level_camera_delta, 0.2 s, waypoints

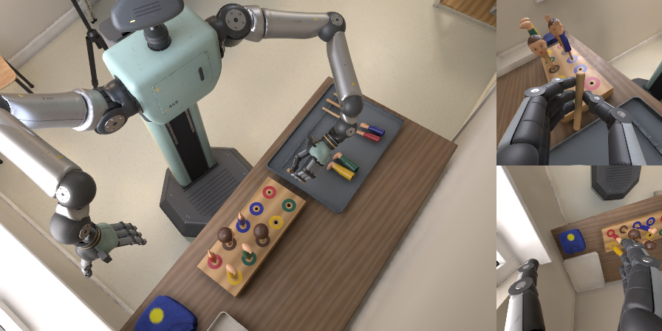R -403 992 249, 0 100 0, 77 0 64, 126, tips 0 -75 145, 23 74 147, 0 74 147, -23 74 147. L 83 1310 604, -74 46 -50, -38 32 86, 8, tips 0 13 145, 23 -13 146, 0 -12 147, -23 -12 146. Base. Camera 1454, -6 90 44, 100 6 0

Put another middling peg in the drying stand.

R500500501i500500500m500500500r500500500 L486497466498490515492t500489495i500505498m500506497r500505498 B500500500
